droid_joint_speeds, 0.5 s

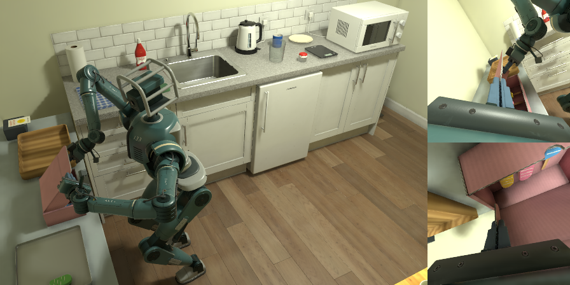R joints 144 9 -128 128 -118 67 137, 462 -56 954, 85 -6 -52, 15 98 13, 2. L joints 117 71 -114 108 1 49 52, 439 155 1039, 11 -99 -11, -75 -1 -66, 2. Torso joints 243. Base. Camera 389 1397 2000, -35 -73 -59, -90 44 0

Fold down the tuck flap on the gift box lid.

[0.06, 0.05, 0.08, 0.03, 0.17, -0.02, -0.11, 0.80, 0.00, -0.01, 0.00, 0.00, 0.00, 0.00, 0.01, 1.00, 0.000, 0.000, 0.000, 0.000]
